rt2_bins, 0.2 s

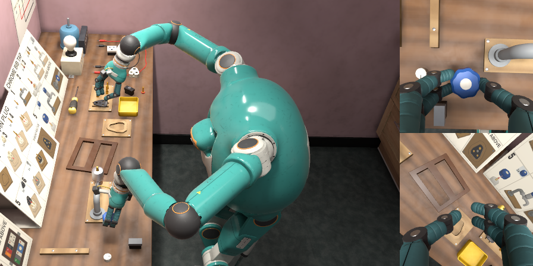R 514 -241 239, 43 5 -90, 70 -65 30, 14, tips 0 -16 145, 12 15 147, -12 15 147. L 470 224 91, 28 0 -96, -3 -100 -1, 31, tips 0 23 145, 12 -25 146, -12 -24 146. Base. Camera 362 1263 1381, -11 -74 -66, -99 8 8

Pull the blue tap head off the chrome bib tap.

0 128 128 128 128 128 128 226 128 128 128 128 128 128 128 128 128 127 136 98 128 128 130 224 128 129 129 128 128 128 128 128 128 128 128 128
